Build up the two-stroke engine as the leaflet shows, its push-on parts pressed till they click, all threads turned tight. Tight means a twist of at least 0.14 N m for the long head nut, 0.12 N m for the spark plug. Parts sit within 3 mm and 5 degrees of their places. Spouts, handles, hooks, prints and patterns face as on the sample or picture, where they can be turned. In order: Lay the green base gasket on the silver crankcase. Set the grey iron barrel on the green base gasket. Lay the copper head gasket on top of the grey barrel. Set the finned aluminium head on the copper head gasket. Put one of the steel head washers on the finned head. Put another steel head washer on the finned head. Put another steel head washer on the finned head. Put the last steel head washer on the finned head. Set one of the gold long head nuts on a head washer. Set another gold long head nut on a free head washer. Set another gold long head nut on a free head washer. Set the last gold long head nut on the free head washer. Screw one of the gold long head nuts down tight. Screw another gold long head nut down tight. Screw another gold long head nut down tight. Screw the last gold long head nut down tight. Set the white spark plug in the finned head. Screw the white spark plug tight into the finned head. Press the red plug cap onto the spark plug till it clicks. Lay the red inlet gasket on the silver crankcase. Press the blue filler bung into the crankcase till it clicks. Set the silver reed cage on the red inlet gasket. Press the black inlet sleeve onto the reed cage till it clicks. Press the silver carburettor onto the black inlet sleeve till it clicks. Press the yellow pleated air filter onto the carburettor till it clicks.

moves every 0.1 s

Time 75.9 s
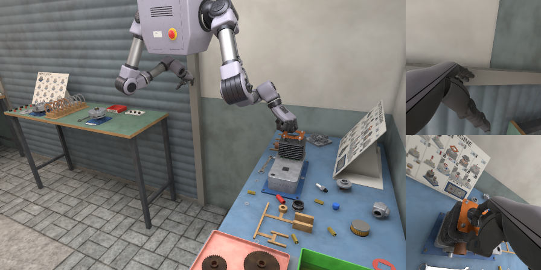C524 R590630528499600500571501430006t516530609i522557610m505545563r488543555l472540550e526562481 L465604678463574557422508438096t515512623i526395624m505394625r484394622l460398603e396577590

R500504500
R500504500
R500504500
R500504500
R500504500
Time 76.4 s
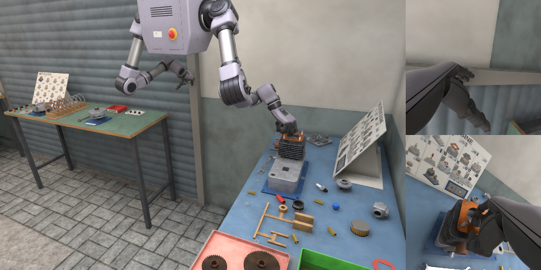C524 R590633528499600500571501430006t516530609i522557610m505545563r488543555l472540550e524563483 L465604678463574557422508438096t515512623i526395624m505394625r484394622l460398603e396577590

R500505500
R500505500
R500503500
hold
hold
Rt502510495i499490494
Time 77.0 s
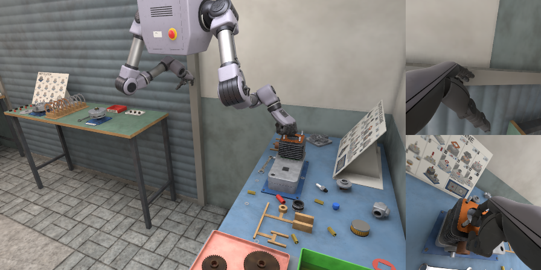C524 R590634528499600500571501430006t516530609i522557610m505545563r488543555l472540550e523564484 L465604678463574557422508438096t515512623i526395624m505394625r484394622l460398603e396577590

R500499500t501504498i500497498
Rt500499500i500501500
hold
Rt500498500i500501500
Ri500501500
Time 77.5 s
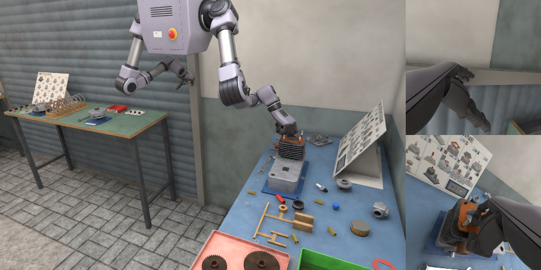C524 R590634528499600500571501430008t516529608i522559610m505545563r488543555l472540550e523564484 L465604678463574557422508438096t515512623i526395624m505394625r484394622l460398603e396577590

Rt500496500i500503500
Rt500494500i501509499m500499503r500499503l500499503
Ri501510499m500498507r500499505l500499504
Rt500498500i501506499m500498507r500499506l500499504
Ri500502500m500499507r500499506l500499505
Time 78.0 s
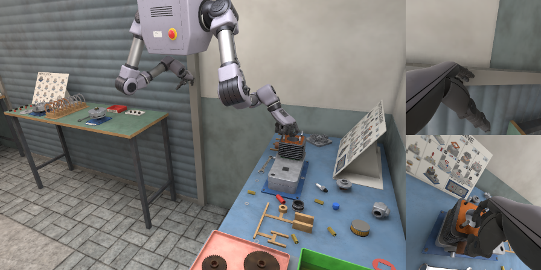C524 R590634528499600500571501430017t516524608i523568609m505543569r488541561l473539555e523564484 L465604678463574557422508438096t515512623i526395624m505394625r484394622l460398603e396577590

Rt500501500m500500505r500499505l500499504
Rr500499504l500499504
R500498500
R500491500
R500484500m500500501
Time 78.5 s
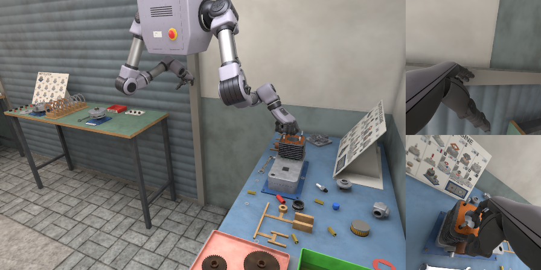C524 R590631528499600500571501430016t516525608i523568610m505543574r489540566l473538559e524563483 L465604678463574557422508438096t515512623i526395624m505394625r484394622l460398603e396577590

R500479499
R500478500
R500486500
hold
hold
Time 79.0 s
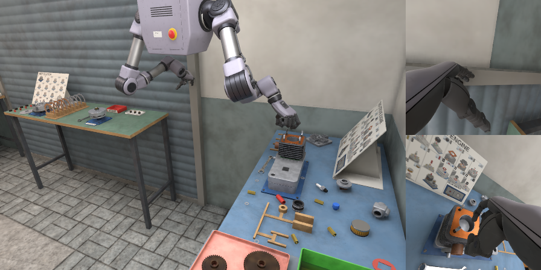C524 R590624528499600500571501430016t516525608i523568610m505543574r489540566l473538559e529558478 L465604678463574557422508438096t515512623i526395624m505394625r484394622l460398603e396577590

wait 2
Rt499495505i501508504m500502505r500500501
Rt499478514i502525506m500514524r500501513l500499507
Rt499458511i505550501m500549539r499525541l499507530
Rt501448496i505551492m500573529r495571543l492543545
Rt501458485m500570508r492588521l483584518
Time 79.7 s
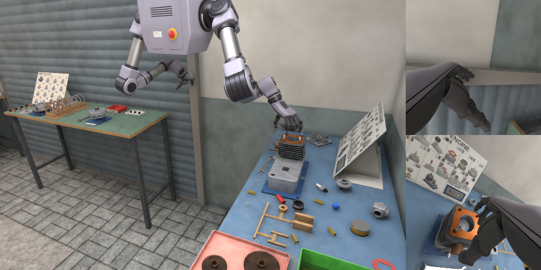C524 R590624528499600500571501430096t515486621i527615613m505586615r487563608l472546591e529558478 L465604678463574557422508438096t515512623i526395624m505394625r484394622l460398603e396577590

Ri502517491r494562499l484576495
Rm500521491r497530488
Rm500510495r499511493
Rl499506493
hold
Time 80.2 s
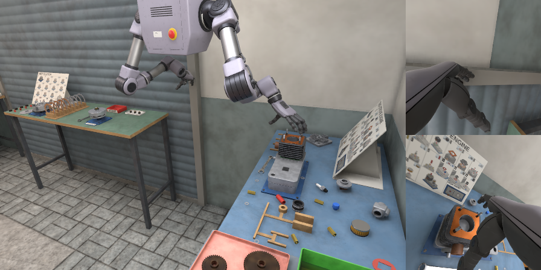C524 R590624528499600500571501430096t515464609i529632604m505633605r481632602l456622585e529558478 L465604678463574557422508438096t515512623i526395624m505394625r484394622l460398603e396577590

hold
R507497506501496501500t500500499i500498502m500498502r500498502l500498503
R515494513501492502500t500503501i499495505m500495505r501495505l501495507
R522493519501489502500t500507504i499492508m500491508r501491508l502492509
R524495522501487503500t499507507i499490509m500489509r501490509l501495506
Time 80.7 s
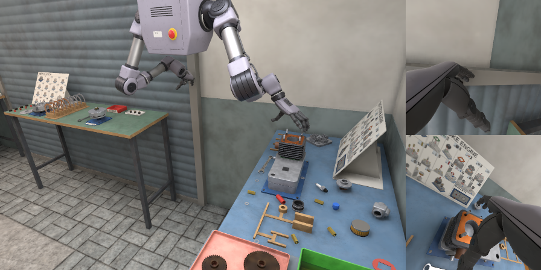C524 R595623533496600501578504438096t516466609i528628609m505629610r482628607l456619589e536558479 L465604678463574557422508438096t515512623i526395624m505394625r484394622l460398603e396577590

R527498525501485503500i499494504m500494504r501495504l501496504
R530501526501484503500t500504505i499494504m500495504r501495504l500498502
R531503528501484504500t500503502i500498501m500499500
R530503528501484504500t500507503i500496502m500499500
R529502527501484503500t500501500i500499501m500499501
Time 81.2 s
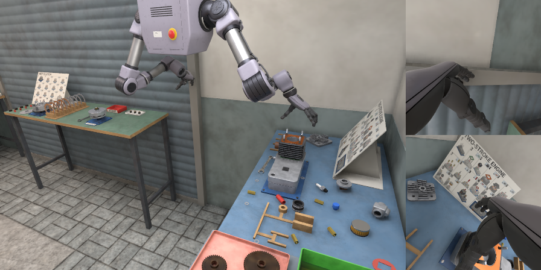C524 R611623548489599500592511464096t515473616i527619615m505621615r482620613l457615594e548562488 L465604678463574557422508438096t515512623i526395624m505394625r484394622l460398603e396577590

R526502524501486502500t500502501i500498501m500499501
R523503521501487502500t500507504i500496502m500497502
R519502518501489502500t500497499i500501500m500499501
R511501511501494501500
Rt500495497m500501500
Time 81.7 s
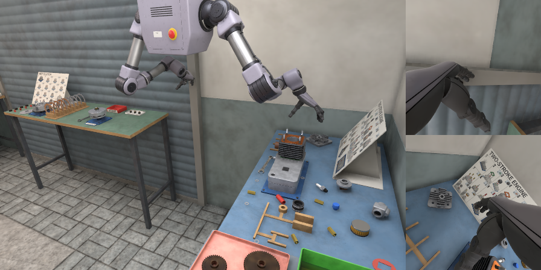C524 R622624558485599499598515484096t515476618i527618616m505619617r483620614l458614594e554566497 L465604678463574557422508438096t515512623i526395624m505394625r484394622l460398603e396577590

Rt500497498
hold
hold
R500504500e501503499 L500504500e500504500
R500511500e501510499 L500511500e500511500
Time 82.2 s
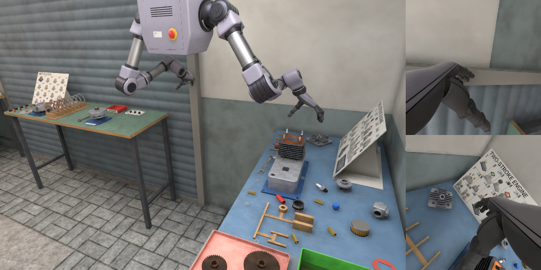C524 R622625558485599499598515484096t515473616i527619616m505620617r483620614l458614594e554567497 L465604678463574557422508438096t515512623i526395624m505394625r484394622l460398603e396577590

R500518500e501517499 L500518500e500518500
R500523500t500501500e499522501 L500523500e500521499
R500527500e497525503 L500527500e501521497
R500524500e498522502 L500524500e501520498
R500521500e500520500 L500521500e500520500
